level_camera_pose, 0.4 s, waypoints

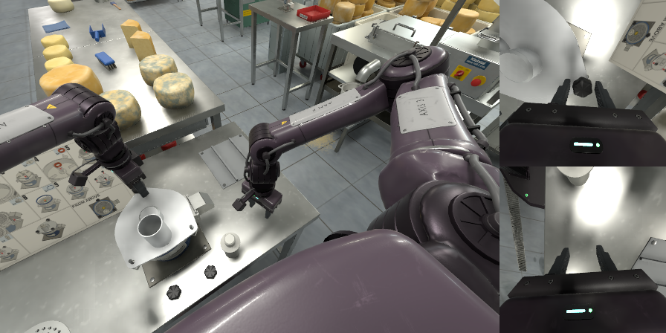R 34 627 315, 0 100 0, -78 0 63, 52. L -320 527 332, 0 100 0, -77 0 63, 47. Base. Camera 709, 0 79 61, 100 0 0
R509657329500600500422500563052 L420632333500600500423500563047 B500500500

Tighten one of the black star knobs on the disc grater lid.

L420632333500600500403500478047
